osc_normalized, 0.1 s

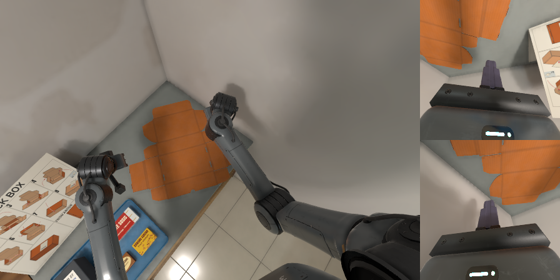R 565 -216 200, 34 -3 -94, 8 100 0, 0. L 543 201 200, 34 -3 -94, 9 100 0, 0. Base. Head -26 69. Camera 210 -24 959, 33 -16 -93, -44 -90 0

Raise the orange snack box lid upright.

[0.000, 0.000, 0.000, 0.000, 0.000, 0.000, 1.00, 0.000, 0.000, 0.000, 0.000, 0.000, 0.000, 1.00, -0.024, 0.036, -0.045, 0.000, 0.000]
